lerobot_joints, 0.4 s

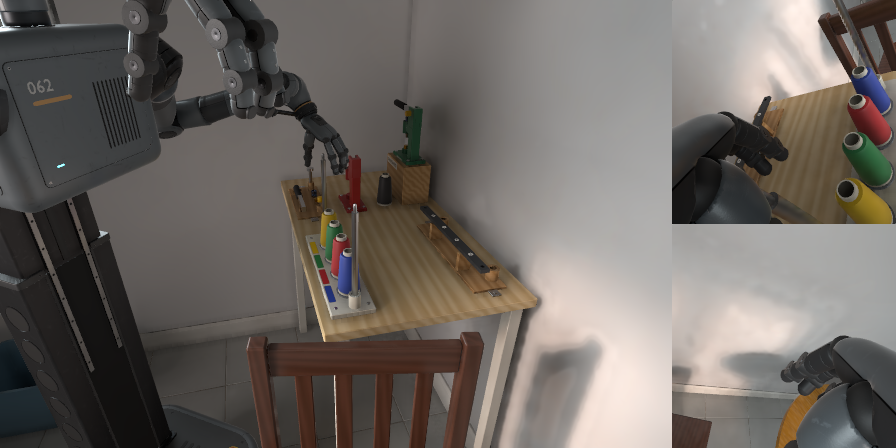R joints 87 92 -51 128 90 -84 60, 514 -208 575, 0 1 -100, 100 0 0, 96, tips 17 -13 122, 29 106 123, 6 107 125, -18 107 121. L joints -43 36 47 127 80 -73 -34, 292 523 240, 3 -1 -100, -96 29 -3, 93, tips 17 7 123, 29 -103 124, 6 -102 126, -17 -97 123. Torso joints 768. Base. Camera 729 -473 628, -33 82 -47, 93 36 -2
{"right_j1.pos": 87.3, "right_j2.pos": 91.8, "right_j3.pos": -51.4, "right_j4.pos": 127.8, "right_j5.pos": 90.0, "right_j6.pos": -84.3, "right_j7.pos": 60.0, "right_grip.pos": 100, "right_thumb_x.pos": 16.9, "right_thumb_y.pos": -12.7, "right_thumb_z.pos": 121.9, "right_index_x.pos": 29.1, "right_index_y.pos": 106.0, "right_index_z.pos": 123.5, "right_middle_x.pos": 5.6, "right_middle_y.pos": 107.0, "right_middle_z.pos": 124.6, "right_ring_x.pos": -18.0, "right_ring_y.pos": 106.8, "right_ring_z.pos": 121.1, "left_j1.pos": -42.7, "left_j2.pos": 36.5, "left_j3.pos": 46.5, "left_j4.pos": 127.2, "left_j5.pos": 79.9, "left_j6.pos": -73.4, "left_j7.pos": -33.5, "left_grip.pos": 97, "left_thumb_x.pos": 17.0, "left_thumb_y.pos": 7.2, "left_thumb_z.pos": 123.4, "left_index_x.pos": 28.7, "left_index_y.pos": -102.6, "left_index_z.pos": 124.2, "left_middle_x.pos": 5.6, "left_middle_y.pos": -102.2, "left_middle_z.pos": 125.7, "left_ring_x.pos": -17.0, "left_ring_y.pos": -97.1, "left_ring_z.pos": 123.1, "t1.pos": 767.7, "forward.pos": 0.0, "left.pos": 0.0, "turn_left.pos": 0.0}

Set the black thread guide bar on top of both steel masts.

{"right_j1.pos": 87.3, "right_j2.pos": 91.8, "right_j3.pos": -51.4, "right_j4.pos": 127.8, "right_j5.pos": 90.0, "right_j6.pos": -84.3, "right_j7.pos": 60.0, "right_grip.pos": 100, "right_thumb_x.pos": 16.8, "right_thumb_y.pos": -12.7, "right_thumb_z.pos": 121.9, "right_index_x.pos": 29.1, "right_index_y.pos": 105.9, "right_index_z.pos": 123.5, "right_middle_x.pos": 5.6, "right_middle_y.pos": 107.0, "right_middle_z.pos": 124.6, "right_ring_x.pos": -18.0, "right_ring_y.pos": 106.8, "right_ring_z.pos": 121.1, "left_j1.pos": -42.8, "left_j2.pos": 36.6, "left_j3.pos": 47.2, "left_j4.pos": 127.6, "left_j5.pos": 80.4, "left_j6.pos": -73.9, "left_j7.pos": -33.2, "left_grip.pos": 100, "left_thumb_x.pos": 17.0, "left_thumb_y.pos": 8.1, "left_thumb_z.pos": 123.1, "left_index_x.pos": 28.1, "left_index_y.pos": -96.5, "left_index_z.pos": 124.2, "left_middle_x.pos": 5.6, "left_middle_y.pos": -102.1, "left_middle_z.pos": 124.2, "left_ring_x.pos": -17.5, "left_ring_y.pos": -100.2, "left_ring_z.pos": 121.1, "t1.pos": 767.7, "forward.pos": 0.0, "left.pos": 0.0, "turn_left.pos": 0.0}
